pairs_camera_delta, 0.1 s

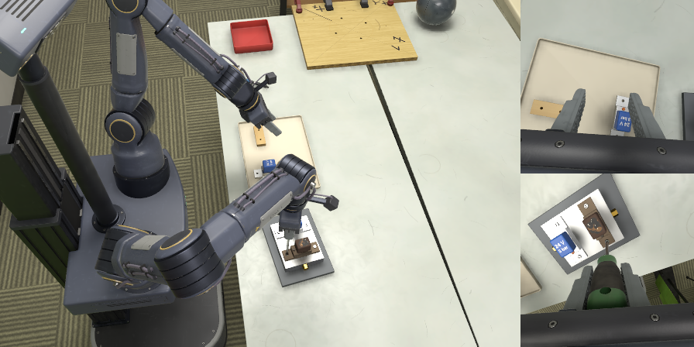R 72 132 1165, 0 58 81, -14 80 -58, 31. L 40 -143 1390, 54 42 73, 26 74 -62, 51. Base. Camera 1220, 0 -58 -82

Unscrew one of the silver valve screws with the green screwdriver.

R: position x=+0 y=-2 z=-4 rotation rx=+0.0 ry=-2.7 rz=-3.6 grip=-31 | L: position x=+0 y=+0 z=+0 | base forward=+0 left=+0 turn_left=+0.0
